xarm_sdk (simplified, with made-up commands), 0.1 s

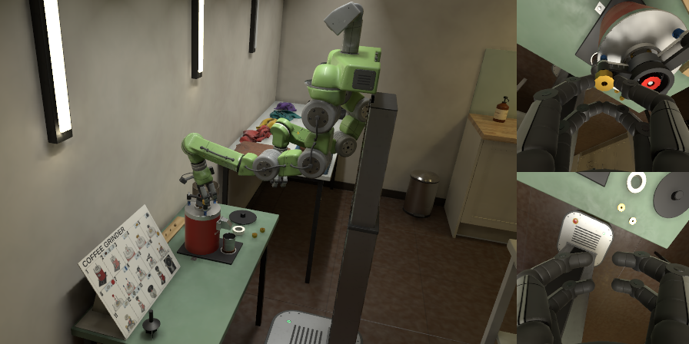R 259 -71 1020, 0 0 -100, 42 -91 0, 20, tips 19 -18 131, 18 18 130, -18 18 130, -18 -18 130. L 499 108 994, -22 -17 -96, 61 -79 0, 17, tips 19 18 146, 18 -15 146, -18 -5 143, -18 6 142. Base. Camera -53 1595 1811, 21 -89 -40, -96 -26 7
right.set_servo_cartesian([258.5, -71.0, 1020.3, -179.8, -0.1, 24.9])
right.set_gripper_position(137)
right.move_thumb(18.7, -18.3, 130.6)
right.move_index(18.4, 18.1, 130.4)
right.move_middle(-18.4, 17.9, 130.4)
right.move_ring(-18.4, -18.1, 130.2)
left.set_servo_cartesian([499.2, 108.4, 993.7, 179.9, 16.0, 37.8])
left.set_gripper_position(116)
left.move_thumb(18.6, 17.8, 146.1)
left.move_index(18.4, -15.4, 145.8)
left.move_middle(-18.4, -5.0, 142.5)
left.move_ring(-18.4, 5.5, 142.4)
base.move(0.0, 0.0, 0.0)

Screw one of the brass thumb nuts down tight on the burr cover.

right.set_servo_cartesian([259.1, -71.0, 1020.3, -179.8, -0.1, 24.9])
right.set_gripper_position(136)
right.move_thumb(18.7, -18.4, 130.6)
right.move_index(18.4, 18.2, 130.3)
right.move_middle(-18.4, 18.2, 130.0)
right.move_ring(-18.4, -18.2, 130.1)
left.set_servo_cartesian([496.5, 115.6, 992.0, 179.9, 16.0, 10.8])
left.set_gripper_position(10)
left.move_thumb(18.7, -20.2, 122.1)
left.move_index(18.4, 33.6, 107.8)
left.move_middle(-18.4, 33.0, 110.5)
left.move_ring(-18.4, -32.5, 111.4)
